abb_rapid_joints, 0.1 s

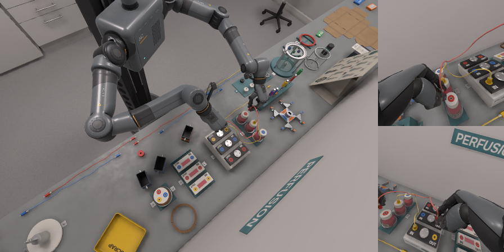R joints 42 73 -44 127 43 -71 98, 594 -191 1039, 17 33 -93, 90 -43 1, 0, tips 17 42 123, 25 62 127, 6 38 117, -14 43 56. L joints 62 39 -60 76 78 -45 24, 710 35 937, -12 -34 -93, -90 43 -4, 0, tips 16 -39 122, 24 -58 126, 6 -41 121, -14 -43 57. Torso joints 665. Base. Camera 580 -574 1780, -13 38 -92, 89 45 6
T_ROB_R: MoveAbsJ [42.0,73.4,-44.3,126.9,43.1,-70.9,98.1], vmax, fine, tool0;
T_ROB_R: g_MoveTo 0.0;
T_ROB_R: Set_thumb [16.9,41.9,122.8];
T_ROB_R: Set_index [24.8,61.5,126.7];
T_ROB_R: Set_middle [5.6,38.3,117.2];
T_ROB_R: Set_ring [-13.6,43.3,56.1];
T_ROB_L: MoveAbsJ [62.4,39.3,-59.8,75.5,77.9,-44.6,23.6], vmax, fine, tool0;
T_ROB_L: g_MoveTo 0.0;
T_ROB_L: Set_thumb [16.0,-38.8,122.2];
T_ROB_L: Set_index [24.5,-58.4,125.9];
T_ROB_L: Set_middle [5.6,-40.7,120.6];
T_ROB_L: Set_ring [-13.6,-43.1,56.5];
Set_torso [664.7];
Set_base [0.0,0.0,0.0];

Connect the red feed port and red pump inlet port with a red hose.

T_ROB_R: MoveAbsJ [41.8,73.4,-44.4,126.8,42.7,-70.8,98.2], vmax, fine, tool0;
T_ROB_R: Set_thumb [24.2,82.7,97.8];
T_ROB_R: Set_index [21.7,19.6,103.1];
T_ROB_R: Set_middle [5.6,30.0,111.0];
T_ROB_R: Set_ring [-13.4,43.4,56.1];
T_ROB_L: MoveAbsJ [62.2,39.2,-59.8,75.3,77.8,-44.4,23.4], vmax, fine, tool0;
T_ROB_L: Set_thumb [25.9,-83.1,94.4];
T_ROB_L: Set_index [21.5,-22.8,105.9];
T_ROB_L: Set_middle [5.6,-25.2,108.3];
T_ROB_L: Set_ring [-13.5,-43.2,56.5];
